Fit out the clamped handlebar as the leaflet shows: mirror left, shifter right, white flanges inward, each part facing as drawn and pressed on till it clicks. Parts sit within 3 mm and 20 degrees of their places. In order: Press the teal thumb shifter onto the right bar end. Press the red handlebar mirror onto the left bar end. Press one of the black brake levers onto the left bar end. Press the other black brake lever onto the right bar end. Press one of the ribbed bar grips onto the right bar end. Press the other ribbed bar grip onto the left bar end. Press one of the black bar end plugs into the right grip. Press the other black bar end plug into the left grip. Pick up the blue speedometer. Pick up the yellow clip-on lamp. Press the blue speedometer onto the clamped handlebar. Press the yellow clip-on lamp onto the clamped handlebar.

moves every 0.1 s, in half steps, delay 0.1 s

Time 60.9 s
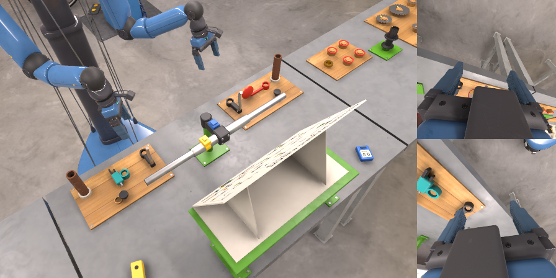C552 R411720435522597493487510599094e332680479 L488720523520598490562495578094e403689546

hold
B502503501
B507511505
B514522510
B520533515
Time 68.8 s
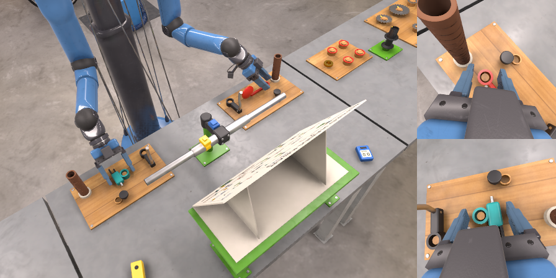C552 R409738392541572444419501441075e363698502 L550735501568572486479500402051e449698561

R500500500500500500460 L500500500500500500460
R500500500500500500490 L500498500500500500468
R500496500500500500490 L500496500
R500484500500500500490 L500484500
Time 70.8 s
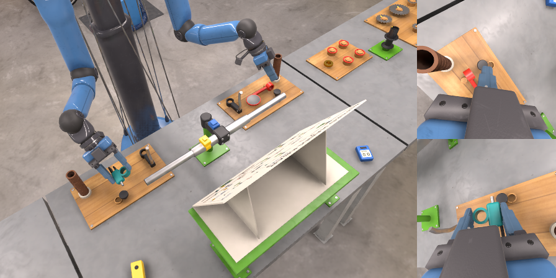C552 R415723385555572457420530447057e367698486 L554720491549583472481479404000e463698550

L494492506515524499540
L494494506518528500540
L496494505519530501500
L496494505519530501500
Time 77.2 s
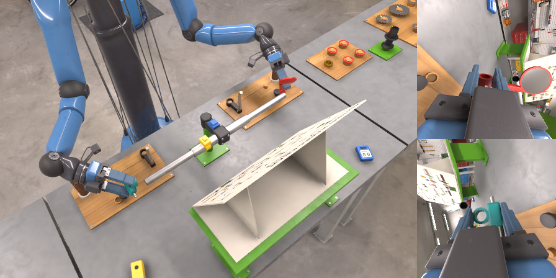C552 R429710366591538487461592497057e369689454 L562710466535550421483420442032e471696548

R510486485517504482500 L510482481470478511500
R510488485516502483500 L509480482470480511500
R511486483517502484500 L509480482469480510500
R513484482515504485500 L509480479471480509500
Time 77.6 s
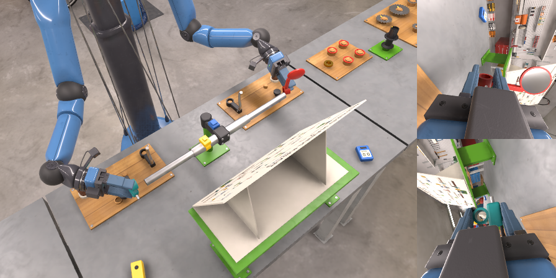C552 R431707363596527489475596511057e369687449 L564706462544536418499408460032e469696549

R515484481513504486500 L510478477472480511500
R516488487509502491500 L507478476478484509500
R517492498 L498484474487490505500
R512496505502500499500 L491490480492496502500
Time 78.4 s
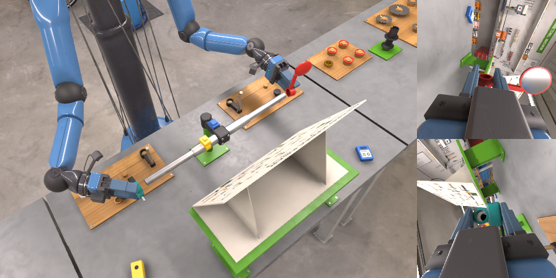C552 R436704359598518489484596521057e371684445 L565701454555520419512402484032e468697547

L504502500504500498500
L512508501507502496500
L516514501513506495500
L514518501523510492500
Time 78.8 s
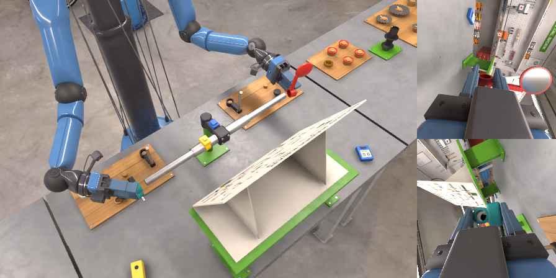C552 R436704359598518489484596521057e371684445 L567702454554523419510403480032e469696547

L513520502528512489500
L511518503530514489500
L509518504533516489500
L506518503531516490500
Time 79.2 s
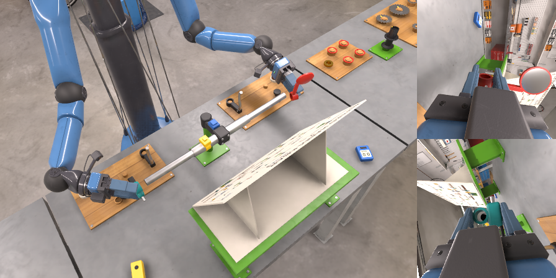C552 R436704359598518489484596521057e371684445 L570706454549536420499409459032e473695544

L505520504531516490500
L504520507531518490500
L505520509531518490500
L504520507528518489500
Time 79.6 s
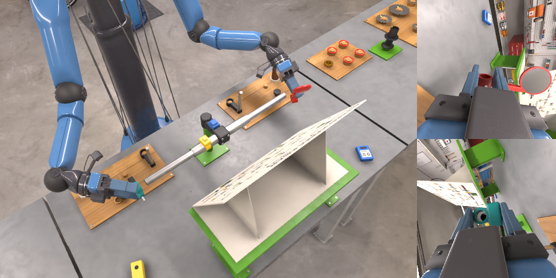C552 R436704359598518489484596521057e371684445 L571711455542551425486422439032e478693541

L502520508529518491500
L501518511529520491500
L501518511529520491500
L501518511528518489500
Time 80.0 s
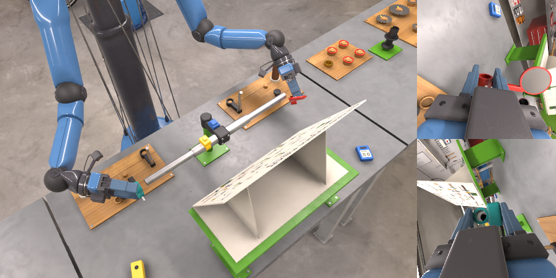C552 R436704359598518489484596521057e371684445 L571716457536564432470439427032e483691539

L500518509528520489500
L499518512528520489500
L500518513528520489500
L500518513531518490500
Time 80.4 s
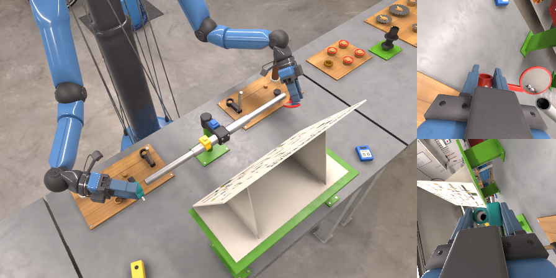C552 R436704359598518489484596521057e371684445 L572720460532575443454459421032e486689536

L502516512531518490500
L502516512528520489500
L500518513529520491500
L500516513529518491500
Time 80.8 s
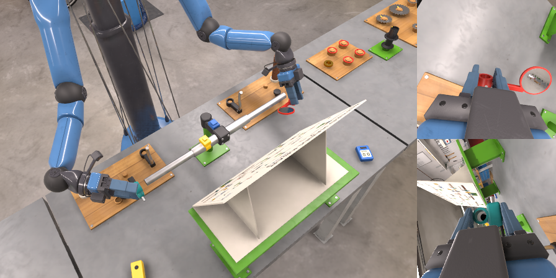C552 R436704359598518489484596521057e371684445 L572724462531585456440482422032e488687533

L499516516529518491500
L499516516530518493500
L501516515530518493500
L500516513530518493500
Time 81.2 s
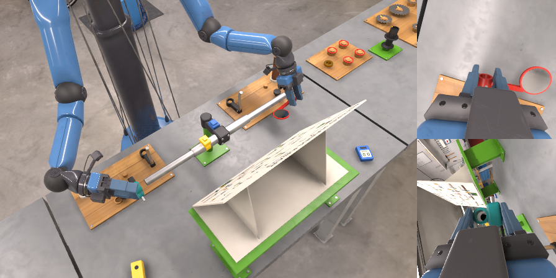C552 R436704359598518489484596521057e371684445 L572728466531591472429503430032e490685530

L500520513531516495500
L500522513528516497500
L499524512520512499500
L500526509511506499500
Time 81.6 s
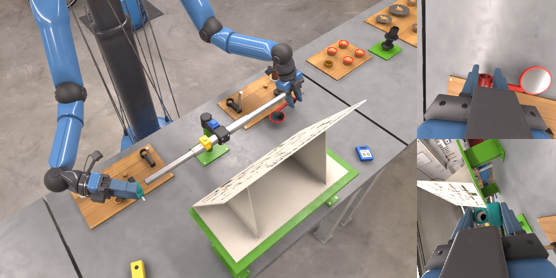C552 R436704359598518489484596521057e371684445 L572733468532594489421520442032e491683526

L502524504
L501518502
L498512501500500500515
hold
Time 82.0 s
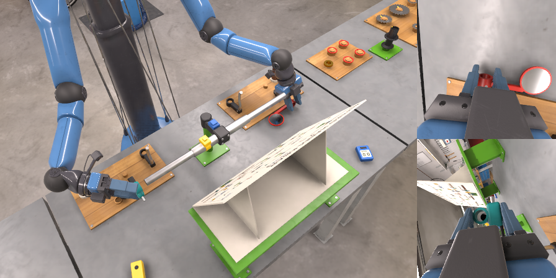C552 R436704359598518489484596521057e371684445 L573738469533594491420522444032e492683525

hold
hold
hold
hold
hold
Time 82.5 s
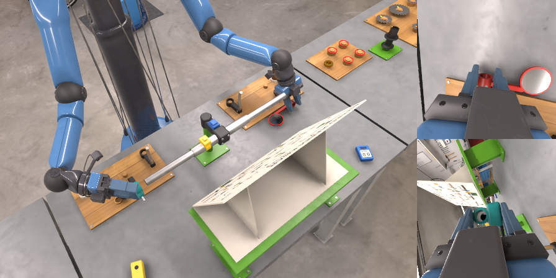C552 R436704359598518489484596521057e371684445 L572739469532594491420522444040e492683525

hold
L500498500501498502500
L501500502505498504500
L501504502511496508500
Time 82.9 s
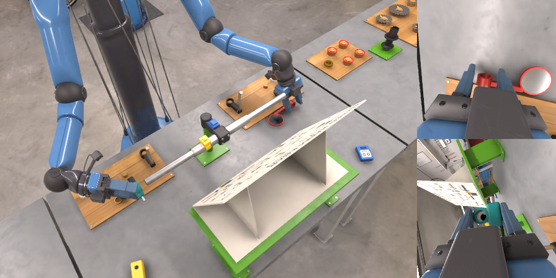C552 R436704359598518489484596521057e371684445 L572738469532595492420522444047e492683525

L501506502516494514500
L499504503520492517500
L499504503520492517500
L499504503517494516500
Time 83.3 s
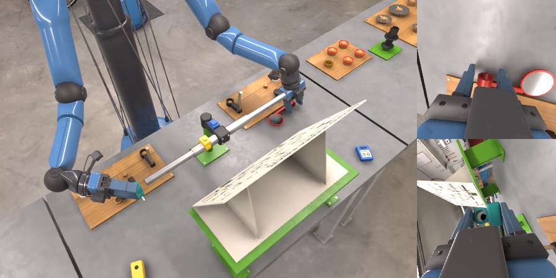C552 R436704359598518489484596521057e371684445 L573740470522597506421521443047e498676519

L499500503513496511500
L499500503507498505500
hold
L498498501
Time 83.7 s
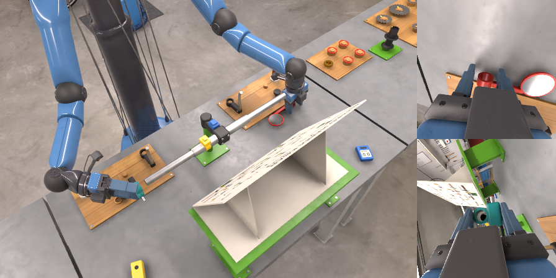C552 R436704359598518489484596521057e371684445 L573741470515598515421521443047e504667513

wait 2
L500500500500500500460
L500500500500500500460
L500498500500500500460
hold
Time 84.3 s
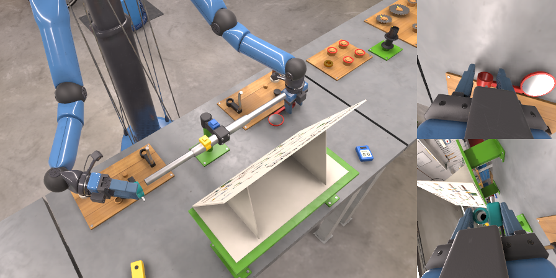C552 R436704359598518489484596521057e371684445 L572741470515598515421521443047e504667513

L500498500500500500462
hold
L500492500
L501476502
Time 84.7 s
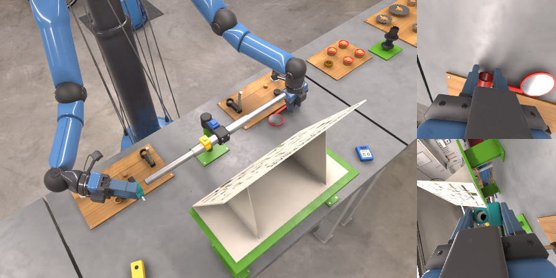C552 R436704359598518489484596521057e371684445 L572740470515598515421521443032e504667513

L497464499496496500500
L494456492488490502500
L491460487480486504500
L490474485473482505500
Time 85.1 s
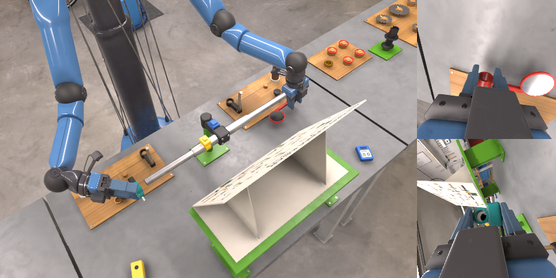C552 R436704359598518489484596521057e371684445 L572733469514598511423518439032e503670515

L493482486472480506500
L495486487470478507500
L494486485469478505500
L494484485471480504500
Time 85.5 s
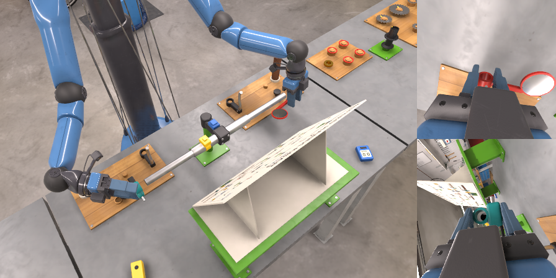C552 R436704359598518489484596521057e371684445 L570729466510599492433500426032e501674520

L497484486471480504500
L497484486469480505500
L497484486470478507500
L500482487472478506500
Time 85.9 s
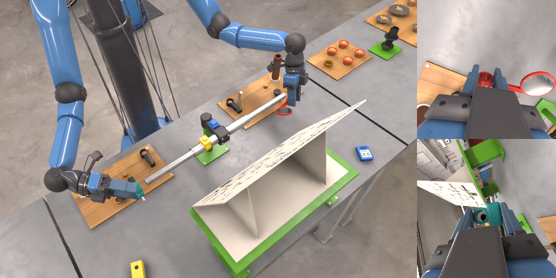C552 R436704359598518489484596521057e371684445 L569726462509595471446480419032e499679525

L500482487471480504500
L500482487469480505500
L500480487469478505500
L500480487471478504500
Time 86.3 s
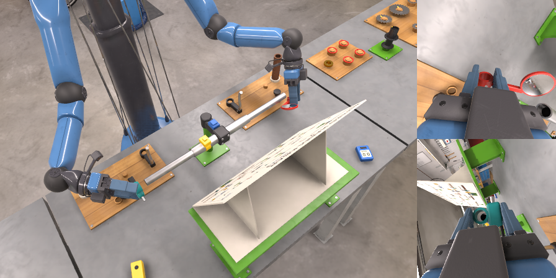C552 R436704359598518489484596521057e371684445 L569722459511587452461459418032e496683530

L501480488471478504500
L501480488471478504500
L499480489471480504500
L500478491470480502500
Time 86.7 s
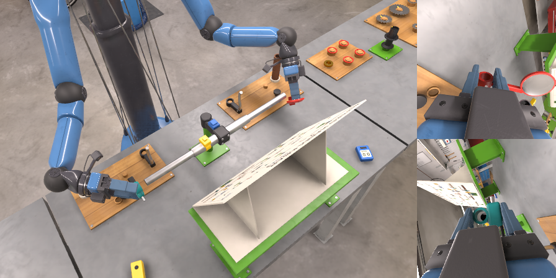C552 R436704359598518489484596521057e371684445 L569717456518575436477440423032e491687534

L501480493470478502500
L501480493471478504500
L499476494471478504500
L498476496470478502500
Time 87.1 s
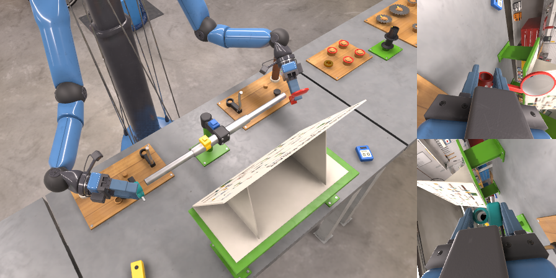C552 R436704359598518489484596521057e371684445 L569713454527560425490424436032e485690538

L497478499470478502500
L497478499471478504500
L496478502471480504500
L497478504470480502500
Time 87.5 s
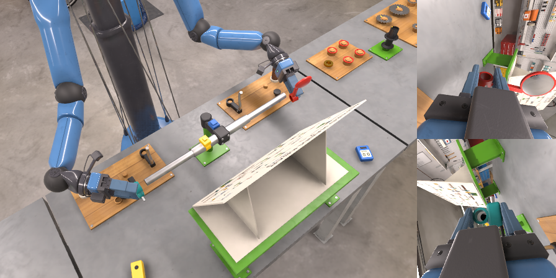C552 R436704359598518489484596521057e371684445 L569708454539543419503411454032e478693542

L496478505470478502500
L492476506472480503500
L488476504479484502500
L483480498487490500500
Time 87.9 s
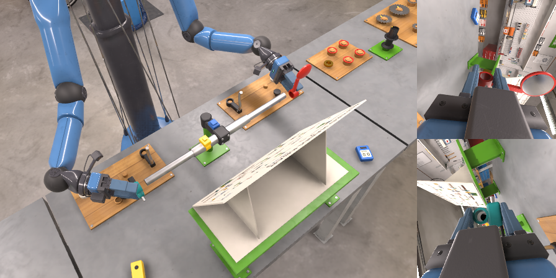C552 R436704359598518489484596521057e371684445 L568703455551526418511403476032e471696546

L484488495494496501500
L492496498
L497498499
hold
